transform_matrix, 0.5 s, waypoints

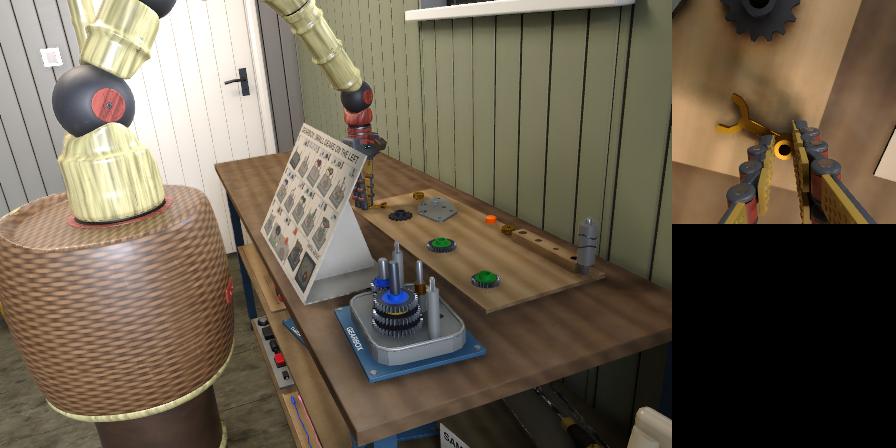R 503 438 35, 0 0 -100, -80 -60 0, 15. Base. Camera 428 -911 494, -1 93 -36, 99 -3 -10
matrix: 0.595 -0.804 0.000 0.503 -0.804 -0.595 0.005 0.438 -0.003 -0.003 -1.000 0.035; gripper: 0.015
base: 0.000 0.000 0.000

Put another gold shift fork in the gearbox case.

matrix: 0.326 -0.945 0.005 0.505 -0.945 -0.326 0.003 0.430 -0.001 -0.006 -1.000 0.090; gripper: 0.008
